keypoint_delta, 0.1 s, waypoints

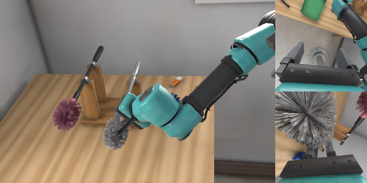R -105 647 781, -53 62 58, -69 -71 13, 25. L 259 431 560, -44 90 9, 6 -6 100, 94. Camera 1575, -6 59 81, 100 10 0

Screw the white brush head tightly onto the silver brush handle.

R490492500504497501535536495 L500500500
